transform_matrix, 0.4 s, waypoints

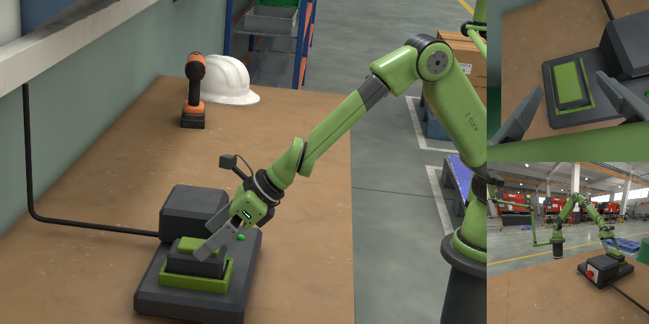R 534 178 133, 65 -1 -76, -1 -100 0, 100. Camera 365 1301 744, 9 -92 -37, -99 -13 7
matrix: 0.762 -0.010 0.648 0.534 -0.007 -1.000 -0.008 0.178 0.648 0.001 -0.762 0.133; gripper: 0.100

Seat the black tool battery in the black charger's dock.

matrix: 0.763 -0.010 0.646 0.493 -0.006 -1.000 -0.008 0.178 0.647 0.003 -0.763 0.186
